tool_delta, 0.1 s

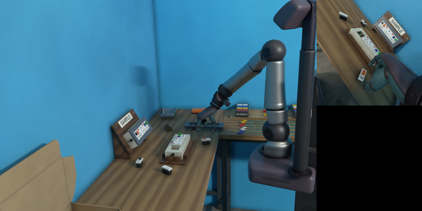R 210 594 1511, 0 100 0, -99 0 -13, 37, tips 15 11 124, 15 83 125, 6 43 74, -10 40 66, -21 40 59. Base. Camera 1465, -2 28 96, 100 7 0

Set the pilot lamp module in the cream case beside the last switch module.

R501501513500500500499t500501501i500500500m500501499l500500500 B500500500
